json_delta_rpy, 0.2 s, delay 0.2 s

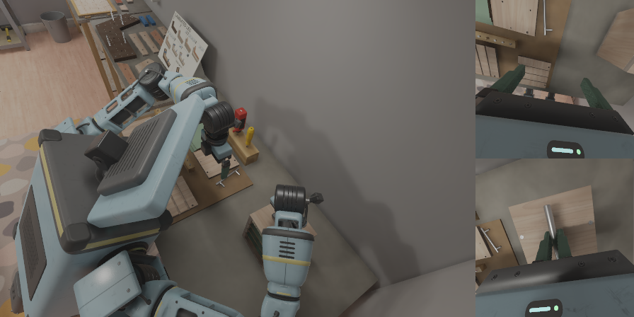R 538 -310 229, 29 -1 -96, -4 -100 0, 12. L 432 -34 277, 0 0 -100, 0 -100 0, 110. Base. Camera 175 -444 944, 40 46 -79, 84 -54 11

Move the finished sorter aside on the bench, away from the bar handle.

{"right": {"position": {"x": 30.9, "y": -6.5, "z": 0.3}, "grip": 0.01}}
